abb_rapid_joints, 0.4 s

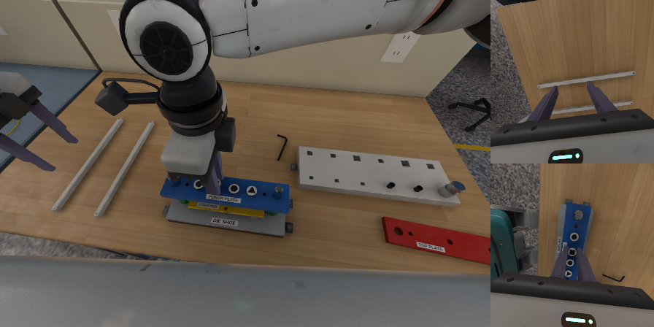R joints 108 1 -93 103 107 -84 16, 313 68 125, 0 0 -100, 100 -10 0, 21. L joints 119 81 -117 102 -85 91 -76, 400 462 88, 0 0 -100, 99 -10 0, 73. Torso joints 343. Camera 141 3 450, 56 2 -83, 4 -100 0
T_ROB_R: MoveAbsJ [108.1,1.4,-93.3,103.1,106.9,-83.6,15.9], vmax, fine, tool0;
T_ROB_R: g_MoveTo 20.6;
T_ROB_L: MoveAbsJ [118.9,81.2,-116.8,102.0,-85.4,90.8,-76.2], vmax, fine, tool0;
T_ROB_L: g_MoveTo 72.9;
Set_torso [343.0];

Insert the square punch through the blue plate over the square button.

T_ROB_R: MoveAbsJ [108.0,1.3,-95.1,103.6,106.3,-81.6,16.0], vmax, fine, tool0;
T_ROB_R: g_MoveTo 0.0;
T_ROB_L: MoveAbsJ [118.9,81.2,-116.8,102.0,-85.4,90.9,-76.2], vmax, fine, tool0;
